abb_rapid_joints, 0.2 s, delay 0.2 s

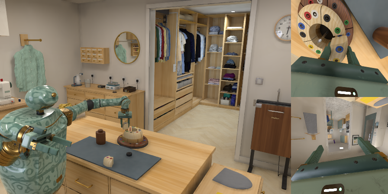R joints 53 140 -21 144 81 -22 58, 401 -354 1296, 96 6 -29, -12 97 -21, 110. L joints 86 90 -75 74 -128 113 -131, 367 664 998, 0 0 -100, -98 -21 0, 45. Torso joints 314. Base. Camera 829 -1056 1671, -16 96 -23, 99 17 1
T_ROB_R: MoveAbsJ [52.9,140.1,-21.0,143.6,80.8,-22.0,58.2], vmax, fine, tool0;
T_ROB_R: g_MoveTo 110.0;
T_ROB_L: MoveAbsJ [86.2,90.1,-75.5,73.7,-128.1,113.1,-131.2], vmax, fine, tool0;
T_ROB_L: g_MoveTo 45.1;
Set_torso [313.6];
Set_base [0.0,0.0,0.0];

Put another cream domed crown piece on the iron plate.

T_ROB_L: MoveAbsJ [85.5,90.5,-76.0,74.0,-126.5,111.5,-130.4], vmax, fine, tool0;
T_ROB_L: g_MoveTo 34.4;
